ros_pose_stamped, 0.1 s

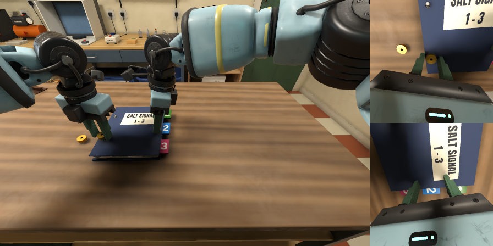R 598 4 41, 2 21 -98, 100 -4 1, 60. L 569 157 47, 0 1 -100, -44 -90 0, 33. Base. Head -11 41. Camera 236 -16 342, 74 -14 -66, -19 -98 0
right_pose: {position: {x: 0.5984, y: 0.0039, z: 0.0409}, orientation: {x: -0.716, y: -0.690, z: -0.082, w: 0.071}}
right_gripper: {position: 0.0596}
left_pose: {position: {x: 0.5691, y: 0.1566, z: 0.0471}, orientation: {x: -0.974, y: 0.226, z: 0.002, w: 0.003}}
left_gripper: {position: 0.0328}
base: {forward: 0.0000, left: 0.0000, turn_left: 0.000}
head: {pan: -0.191, tilt: 0.716}

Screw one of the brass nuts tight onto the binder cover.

right_pose: {position: {x: 0.5986, y: 0.0040, z: 0.0391}, orientation: {x: -0.715, y: -0.691, z: -0.082, w: 0.070}}
right_gripper: {position: 0.0597}
left_pose: {position: {x: 0.5691, y: 0.1566, z: 0.0471}, orientation: {x: -1.000, y: -0.012, z: 0.002, w: 0.002}}
base: {forward: 0.0000, left: 0.0001, turn_left: 0.000}
